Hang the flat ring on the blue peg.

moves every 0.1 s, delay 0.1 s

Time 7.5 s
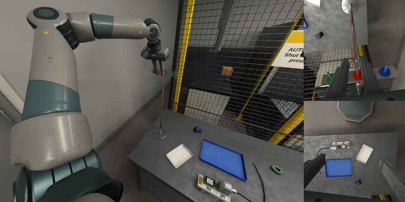C533 R553505306500600500425500566128e577459227 L513551413524588540413500550025e420494347

L476498512
L476498512
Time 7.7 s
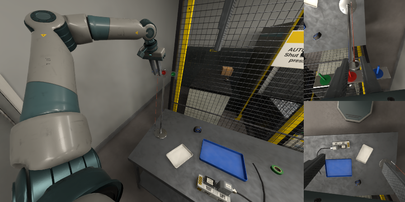C533 R553505306500600500425500566128e577459227 L509551415524588541413500550025e418495347

L477498511
L481499509
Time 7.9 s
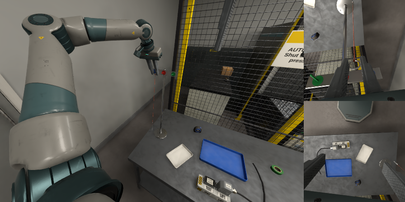C533 R553505306500600500425500566128e577459227 L505551418524588540413500550025e415497347

L486499506
L492499502
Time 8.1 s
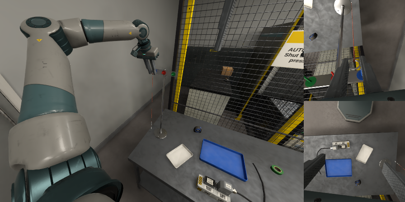C533 R553505306500600500425500566128e578459227 L501551420524588540413500550025e413499347

hold
L499498498
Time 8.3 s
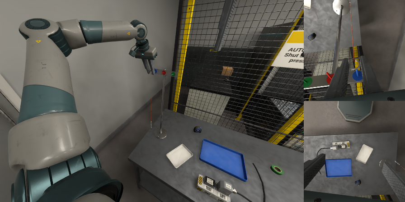C533 R553505306500600500425500566128e578459227 L499551421524588541413500550025e412499347

L500498498
hold
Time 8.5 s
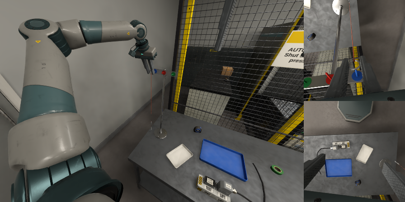C533 R553505306500600500425500566128e578459227 L499551421523588541413500550025e412499347

hold
hold
